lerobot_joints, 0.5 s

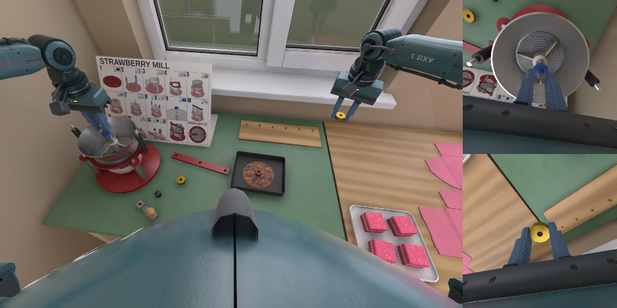R joints 91 40 -106 62 -82 77 -130, 579 -330 202, -1 -1 -100, 48 88 -1, 27. L joints 98 55 -114 80 98 -75 17, 516 379 209, -1 1 -100, 11 99 1, 18. Torso joints 482. Base. Head 1 53. Camera 104 1 622, 61 1 -79, 1 -100 0
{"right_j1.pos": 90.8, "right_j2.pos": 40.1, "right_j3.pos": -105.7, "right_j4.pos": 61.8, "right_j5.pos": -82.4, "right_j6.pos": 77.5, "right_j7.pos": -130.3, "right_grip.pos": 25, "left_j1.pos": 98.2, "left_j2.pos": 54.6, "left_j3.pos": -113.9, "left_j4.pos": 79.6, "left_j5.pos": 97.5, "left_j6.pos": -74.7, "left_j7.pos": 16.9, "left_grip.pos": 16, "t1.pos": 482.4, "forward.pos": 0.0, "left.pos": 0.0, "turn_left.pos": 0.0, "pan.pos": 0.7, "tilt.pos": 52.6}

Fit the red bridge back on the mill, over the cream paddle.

{"right_j1.pos": 90.8, "right_j2.pos": 40.1, "right_j3.pos": -105.7, "right_j4.pos": 61.9, "right_j5.pos": -82.4, "right_j6.pos": 77.5, "right_j7.pos": -130.3, "right_grip.pos": 19, "left_j1.pos": 100.6, "left_j2.pos": 54.8, "left_j3.pos": -112.4, "left_j4.pos": 80.0, "left_j5.pos": 98.5, "left_j6.pos": -78.1, "left_j7.pos": 18.0, "left_grip.pos": 40, "t1.pos": 482.5, "forward.pos": 0.1, "left.pos": 0.0, "turn_left.pos": 0.0, "pan.pos": 0.7, "tilt.pos": 52.6}
